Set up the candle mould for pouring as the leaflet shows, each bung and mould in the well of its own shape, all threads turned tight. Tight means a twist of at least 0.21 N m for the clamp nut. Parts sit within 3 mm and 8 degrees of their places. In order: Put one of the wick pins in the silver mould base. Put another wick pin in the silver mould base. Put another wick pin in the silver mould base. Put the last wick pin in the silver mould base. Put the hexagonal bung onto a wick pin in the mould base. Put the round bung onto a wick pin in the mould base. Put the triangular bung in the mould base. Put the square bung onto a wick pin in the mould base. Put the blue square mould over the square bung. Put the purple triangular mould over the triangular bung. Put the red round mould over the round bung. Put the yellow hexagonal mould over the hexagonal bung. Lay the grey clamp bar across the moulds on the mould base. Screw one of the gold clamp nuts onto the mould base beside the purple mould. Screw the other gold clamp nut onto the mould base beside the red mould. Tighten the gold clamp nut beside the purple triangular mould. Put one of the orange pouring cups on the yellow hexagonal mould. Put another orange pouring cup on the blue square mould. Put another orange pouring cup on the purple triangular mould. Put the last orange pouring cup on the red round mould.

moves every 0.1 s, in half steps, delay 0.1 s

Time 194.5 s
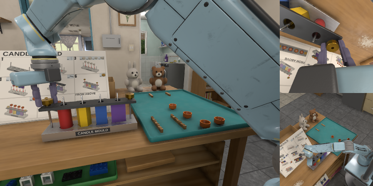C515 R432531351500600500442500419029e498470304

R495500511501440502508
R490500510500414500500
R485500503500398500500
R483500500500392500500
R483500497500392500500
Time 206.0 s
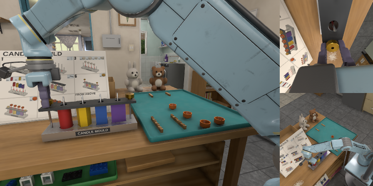C515 R429531352500600500533500406029e500470312

R514502502502612499504
R512502499500600500500
R510502497500582500500
R497500502500474500500
hold
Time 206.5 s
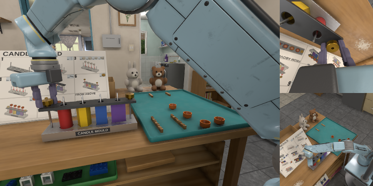C515 R432531352500600500453500412029e499469305

hold
hold
hold
R500500503500498500490
hold
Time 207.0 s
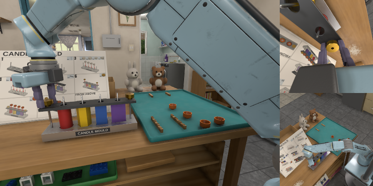C515 R431531352500600500475500403028e499470307

hold
hold
R500498503500502500500
R501496502500508500500
R504494502500516500500
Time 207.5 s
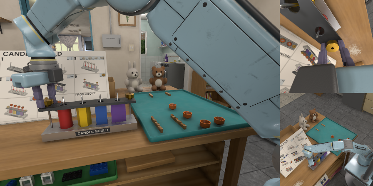C515 R431531352500600500474500403028e499470307

R504494502500524500500
R506494501500526500500
R504494499500522500500
R504494499500516500500
R503494500500510500500
